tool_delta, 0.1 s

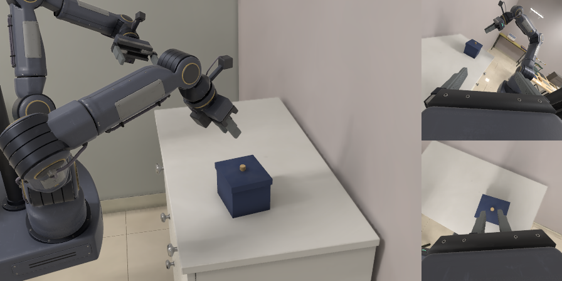R 24 538 1023, 44 81 37, 65 -1 -76, 26. L -224 518 1413, 36 23 -91, -82 -40 -42, 110. Base. Camera 757, -2 48 88, 100 4 0

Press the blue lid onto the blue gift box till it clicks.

done
